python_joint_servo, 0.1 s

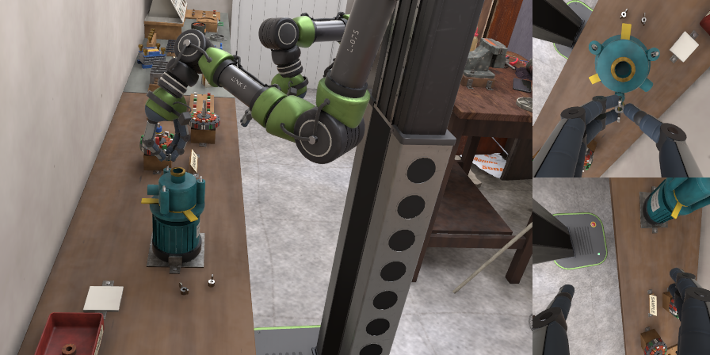R joints -23 -50 141 16 -110 25, 152 -163 1040, 28 11 -95, 96 -4 28, 126, tips 0 -75 146, 12 74 147, -12 74 147. L joints -46 2 104 -38 -92 -113, 413 -27 1037, 0 0 -100, 89 46 0, 4, tips 0 11 145, 12 -10 147, -12 -9 146. Torso joints 835. Base. Camera 388 1026 1607, -17 -85 -51, -99 14 9
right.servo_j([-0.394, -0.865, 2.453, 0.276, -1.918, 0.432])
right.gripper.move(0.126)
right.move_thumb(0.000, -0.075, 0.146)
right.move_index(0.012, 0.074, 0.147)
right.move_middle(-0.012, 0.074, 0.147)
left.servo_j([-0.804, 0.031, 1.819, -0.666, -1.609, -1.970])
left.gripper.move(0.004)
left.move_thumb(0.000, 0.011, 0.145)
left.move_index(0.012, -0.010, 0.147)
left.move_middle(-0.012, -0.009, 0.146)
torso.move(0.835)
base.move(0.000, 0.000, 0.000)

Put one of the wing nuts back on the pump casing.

left.servo_j([-0.805, 0.024, 1.797, -0.666, -1.586, -1.951])
left.gripper.move(0.000)
left.move_thumb(0.000, 0.002, 0.141)
left.move_index(0.012, -0.002, 0.143)
left.move_middle(-0.012, -0.001, 0.143)
